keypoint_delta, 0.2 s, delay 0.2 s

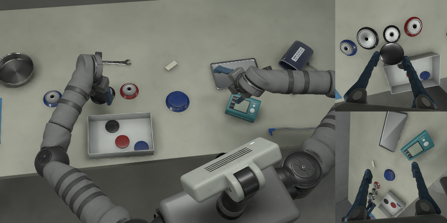R 297 1391 868, -14 87 48, 61 46 -64, 124. L -178 1486 858, 3 99 14, 95 1 -31, 73. Camera 2394, 5 88 48, 100 -5 0

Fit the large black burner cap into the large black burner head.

R500500500497498503503502497 L418520539493494548494496499
